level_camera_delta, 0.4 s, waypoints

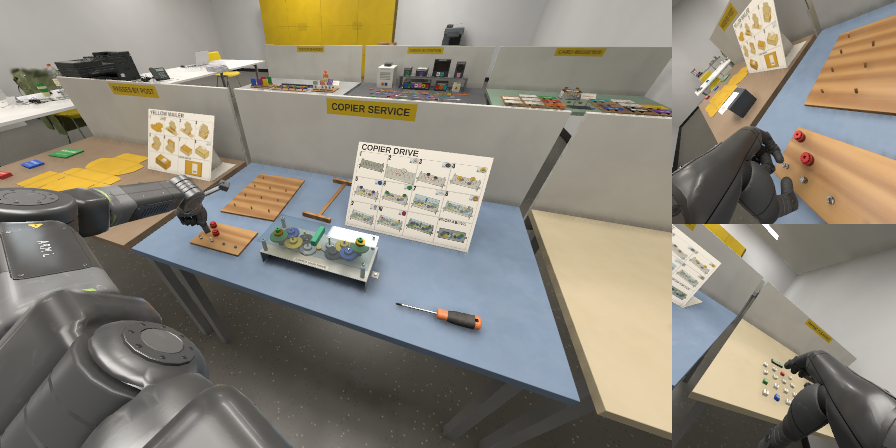R 568 374 -17, 24 91 35, 51 -42 75, 96, tips 15 -12 123, 21 106 124, 4 106 125, -13 107 122, -28 104 102. L -446 529 625, 0 100 0, 63 0 -77, 11, tips 17 -28 107, 18 -65 107, 6 -44 74, -10 -40 66, -21 -39 60. Base. Head 37 38. Camera 597, -1 64 77, 100 2 0

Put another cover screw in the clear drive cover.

R500500500t500500500r500500500 L500511500500500500499t500500500i500500500m500500500r500500500l500500500 B500500500
